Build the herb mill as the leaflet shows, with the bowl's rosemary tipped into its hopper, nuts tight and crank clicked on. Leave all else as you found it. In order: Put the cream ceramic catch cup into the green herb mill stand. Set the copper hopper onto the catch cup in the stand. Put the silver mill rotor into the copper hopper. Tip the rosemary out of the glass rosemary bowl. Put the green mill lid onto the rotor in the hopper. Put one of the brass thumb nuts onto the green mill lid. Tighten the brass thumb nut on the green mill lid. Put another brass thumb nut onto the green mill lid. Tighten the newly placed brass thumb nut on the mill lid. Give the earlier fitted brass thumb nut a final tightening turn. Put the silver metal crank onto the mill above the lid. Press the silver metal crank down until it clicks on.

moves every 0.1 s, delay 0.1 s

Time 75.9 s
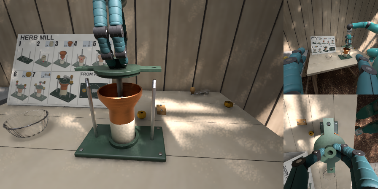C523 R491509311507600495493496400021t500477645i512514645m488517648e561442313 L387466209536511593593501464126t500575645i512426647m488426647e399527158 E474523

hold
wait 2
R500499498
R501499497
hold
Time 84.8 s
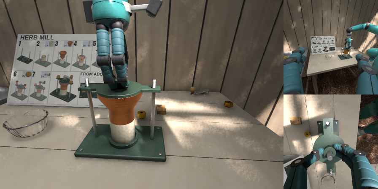C523 R491519310507600495494495400027t500474645i512516645m488520648e560446314 L387466209536511593593501464126t500575645i512426647m488426647e398527158 E474523

Rt500489500i500512501m500509499
Rt500491500
Rt500493500
hold
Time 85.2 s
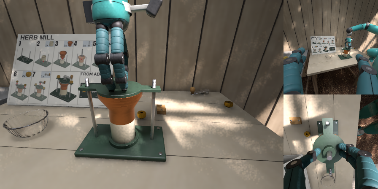C523 R491519310507600495494495400049t500463645i512529646m488530647e560446314 L387466209536511593593501464126t500575645i512426647m488426647e398527158 E474523

Rt500497500
Rt500499500
Rt500500501
Rt500501501
Rt500502501
Rt500503500
R500493500t500503500
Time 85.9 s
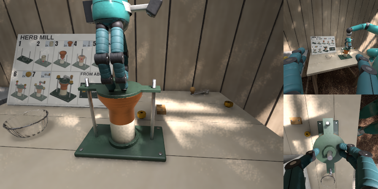C523 R491519310507600495494496400051t500462646i512529646m488530647e560446314 L387466209536511593593501464126t500575645i512426647m488426647e398527158 E474523

R500482500t500503500
R504470503t500504500
R512463506t500505500
R524463512501501500500e526482492
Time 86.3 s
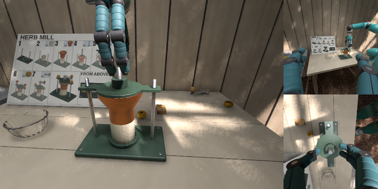C523 R493507311507600495494495400046t500466646i512529646m488530647e564441313 L387466209536511593593501464126t500575645i512426647m488426647e399527158 E474523

R537468520501501501500e539487491
R546476524500501501500e545493490
R550484526500501500500e545498489
R552489527501501500500e544503488
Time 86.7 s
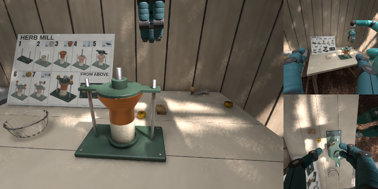C523 R512496321505600496492496400044t500469646i512529646m488530647e582437308 L387466209536511593593501464126t500575645i512426647m488426647e398527158 E474523

R552494528501502501500e543505486
R553497528e539504484
R553500528501501500500
R552504528501501500500
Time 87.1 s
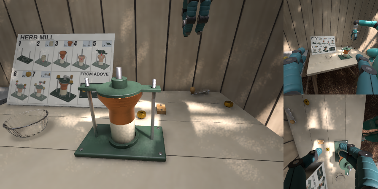C523 R535494333503600497490497401044t500469646i512529646m488530647e600440301 L387466209536511593593501464126t500575645i512426647m488426647e398527158 E474523

R552509528501502500500
R551511527501502501500
R550514527
R549520526501501501500
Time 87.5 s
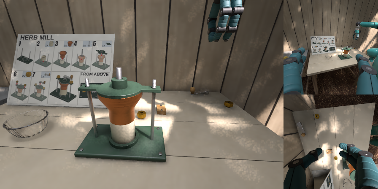C523 R558499345502600497488498401044t500469646i512529646m488530647e611444295 L387466209536511593593501464126t500575645i512426647m488426647e398527158 E474523

R547525526502501501500e514507490
R544531523502501500500e510505493
R540538521501502500500
R533546518
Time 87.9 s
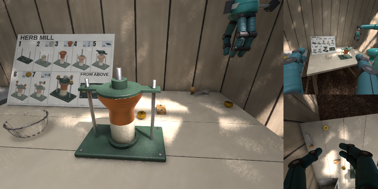C523 R578513355501600499486499401044t500469646i512529646m488530647e616448292 L387466209536511593593501464126t500575645i512426647m488426647e399528158 E474523

R526552514501501501500
R517551509
R510549505
R505541502501501500500
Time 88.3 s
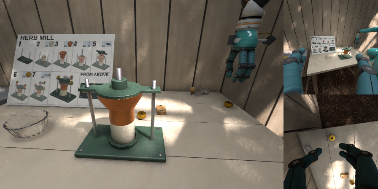C523 R586535359500600499485499401044t500469646i512529646m488530647e615454295 L387466209536511593593501464126t500575645i512426647m488426647e399528158 E474523

R502530501
R500516500e498502502
R500506500e497497502
Re500498499
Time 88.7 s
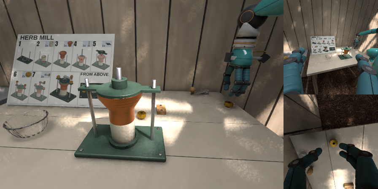C523 R587543359500600499484499401044t500469646i512529646m488530647e614456296 L387466209536511593593501464126t500575645i512426647m488426647e398527158 E474523

hold
hold
hold
R499507496
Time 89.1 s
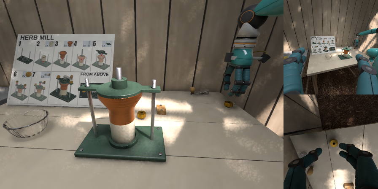C523 R587543359500600500484500401044t500469646i512529646m488530647e614456296 L387466209536511593593501464126t500575645i512426647m488426647e398527158 E474523

R500515492
R501520493
R500522496
R500519498
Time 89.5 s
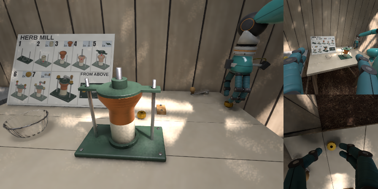C523 R587551357500600500484500401044t500469646i512529646m488530647e614458297 L387466209536511593593501464126t500575645i512426647m488426647e399527158 E474523

R500513500
R500506500
R500502500
hold
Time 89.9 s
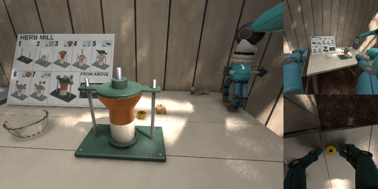C523 R587555357500600500484500401044t500469646i512529646m488530647e613460298 L387466209536511593593501464126t500575645i512426647m488426647e399527158 E474523

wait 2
Rt500506500i500495500m500495500
R500501500
Rm500495500
Rt500506500i500495500m500495500
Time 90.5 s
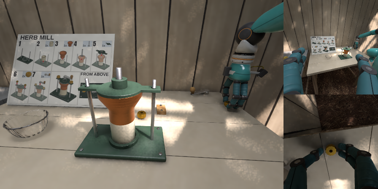C523 R587555357500600500484500401034t500474646i512525646m488526647e613460298 L387466209536511593593501464126t500575645i512426647m488426647e399527158 E474523

Rt500506500i500495500m500495500
Rm500495500
Rt500506500i500495500m500495500
Rt500506500i500495500m500495500
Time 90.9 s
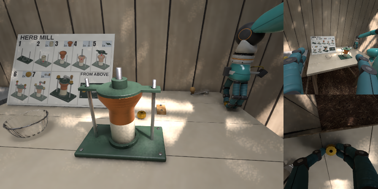C523 R587555357500600500484500401024t500480646i512520646m488521647e613460298 L387466209536511593593501464126t500575645i512426647m488426647e399527158 E474523

Rt500506500m500495500
Rt500502499i500499500m500499500
Rt500509496i500494498m500494498
Rt500516493i500489496m500489496
R500499500t500520491i500485494m500485494
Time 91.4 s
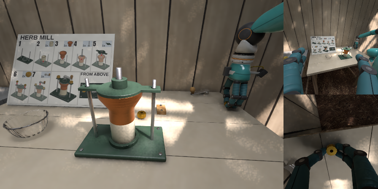C523 R587555357500600500484500401020t500482646i512519647m488519647e613460298 L387466209536511593593501464126t500575645i512426647m488426647e399527158 E474523

R499490500i500485494
R498480500501498500500i500484494m500485494
R490474495501493500500
R481473488500487500500
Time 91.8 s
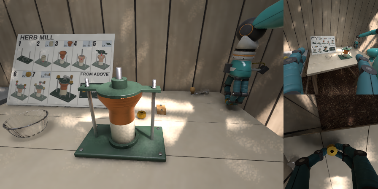C523 R586549356500600501487501401017t500484645i512518646m488518646e615457295 L387466209536511593593501464126t500575645i512426647m488426647e398527158 E474523

R470471481499481500500
R461470476499478500500
R456470474500476500500e498489499
R455471473500475500500e494488502
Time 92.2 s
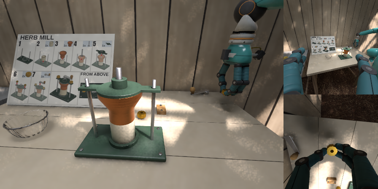C523 R572537348500600500516500401017t500484645i512518646m488518646e616452293 L387466209536511593593501464126t500575645i512426647m488426647e398527158 E474523

R456473472499474500500
R455475472499473500500
R454475472499473500500
R453474472499473500500
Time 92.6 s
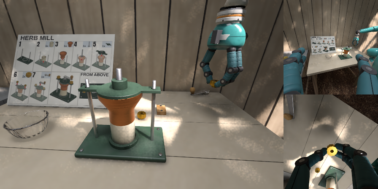C523 R552525336500600500553500415017t500484645i512518646m488518646e611449297 L387466209536511593593501464126t500575645i512426647m488426647e399528158 E474523

R454476472499473500500e478491514
R454477472500473500500e474490515
R454478471500474500500e469491516
R453478471499475500500e466491516
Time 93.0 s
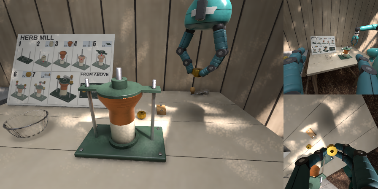C523 R531514324501600500583500444017t500484645i512518646m488518646e600445303 L387466209536511593593501464126t500575645i512426647m488426647e398527158 E474523

R455481473499476501500e464491514
R458486475499478500500e463492513
R467493480499483500500
R477500486499487501500
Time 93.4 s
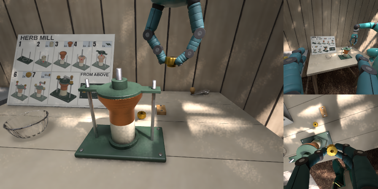C523 R512507312501600500597499476017t500484645i512518646m488518646e584442309 L387466209536511593593501464126t500575645i512426647m488426647e399528158 E474523

R488507493500492501500
R497512498
R500510500500499500500
hold
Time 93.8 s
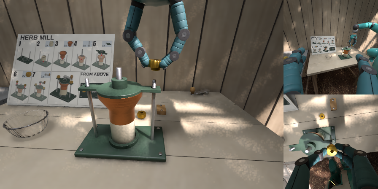C523 R508511309501600499599499485017t500484645i512518646m488518646e581444311 L387466209536511593593501464126t500575645i512426647m488426647e398527158 E474523

R500500500
hold
hold
R499505498
R498510497
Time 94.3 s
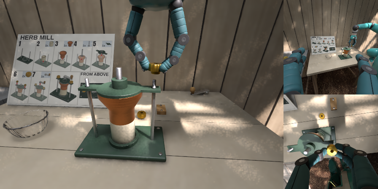C523 R507512309501600500599499486017t500484645i512518646m488518646e581444311 L387466209536511593593501464126t500575645i512426647m488426647e398527158 E474523

R499510498
R500507500
R500505500
R500506500
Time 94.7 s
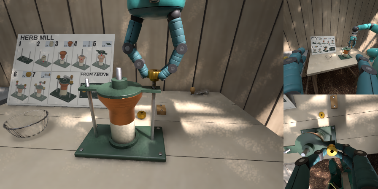C523 R507514309501600500599499486017t500484645i512518646m488518646e580445311 L387466209536511593593501464126t500575645i512426647m488426647e399528158 E474523

hold
hold
R501502500
R501500500
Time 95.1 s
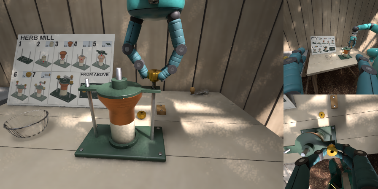C523 R507514309501600500599499486017t500484645i512518646m488518646e580445311 L387466209536511593593501464126t500575645i512426647m488426647e399528158 E474523

R500498501
R500496500
hold
R500498500
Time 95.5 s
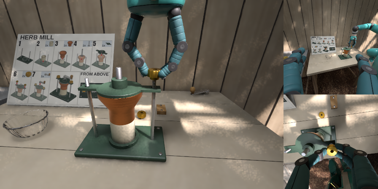C523 R507513309501600500599499486017t500484645i512518646m488518646e581445311 L387466209536511593593501464126t500575645i512426647m488426647e398527158 E474523

hold
hold
hold
R500501501500498500500
R500502501500497500500
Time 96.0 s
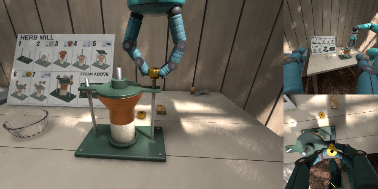C523 R507513309501600500599499487017t500484645i512518646m488518646e581445311 L387466209536511593593501464126t500575645i512426647m488426647e399527158 E474523

R500504501
R500505500
R500505500
R500504499
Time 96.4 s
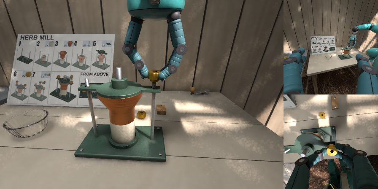C523 R507515309501600500599499488017t500484645i512518646m488518646e580446311 L387466209536511593593501464126t500575645i512426647m488426647e399527158 E474523

hold
hold
hold
R500503500t500522490i500480492m500482493
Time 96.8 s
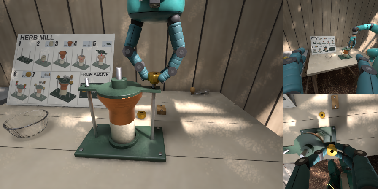C523 R507516309501600500599499488017t500484645i512518646m488518646e580446312 L387466209536511593593501464126t500575645i512426647m488426647e399527158 E474523

R500506500t500523489m500481492
R500506499
R500504499500504500500i500479492e500499500
R501503499500523500500e500496499
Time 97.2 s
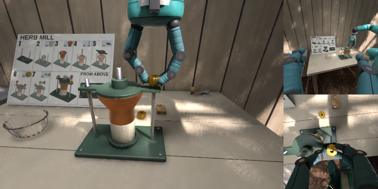C523 R507517309501600500599499486017t500484645i512518646m488517646e580447312 L387466209536511593593501464126t500575645i512426647m488426647e399527158 E474523

R501503500500544500500
R501503500500554500500
R502503500500556499500e500496499
R502503500499556499500
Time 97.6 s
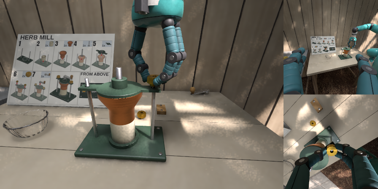C523 R507517310500600500565500424017t500483645i512517646m488517645e580445311 L387466209536511593593501464126t500575645i512426647m488426647e398527158 E474523

R502503500500556500500e501494498
R503503500500557500500
R503503499500557499500
R503503499499556499500e500495498
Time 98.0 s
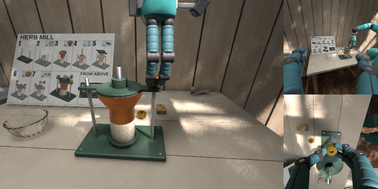C523 R508517310500600500486500401016t500483645i512517646m488517645e581443311 L387466209536511593593501464126t500575645i512426647m488426647e398527158 E474523

R503503498500556499500
R503503498500557499500
R503503497500557499500e500494498
R503503497499556499500
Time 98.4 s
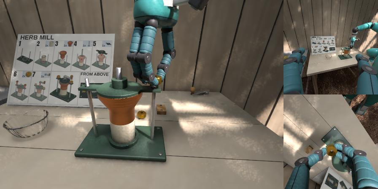C523 R508517310500600500417500444016t500483645i512517646m488517645e580440309 L387466209536511593593501464126t500575645i512426647m488426647e399527158 E474523

R503503497499556499500
R503503496500557499500e499494498
R502503496500556499500e497491497
R501503496499557499500e497493498
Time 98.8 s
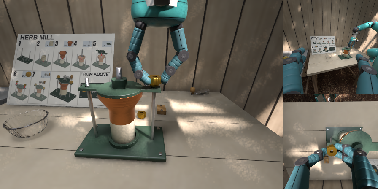C523 R508518309500600500403500523017t500483645i512517646m488517646e580437308 L387466209536511593593501464126t500575645i512426647m488426647e399527158 E474523

R501503496499557499500e497493498
R501503496500556499500
R500503496500556499500
R500503496499557499500
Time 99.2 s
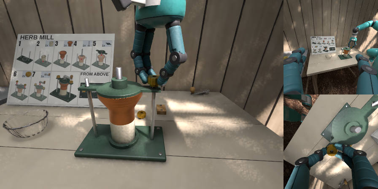C523 R508518309500600500452500588016t500484645i512518646m488517646e579435308 L387466209536511593593501464126t500575645i512426647m488426647e399527158 E474523

R499503497499557499500e494493498
R499503497499556499500
R499503498500556500500
R499503498500556500500e494492497
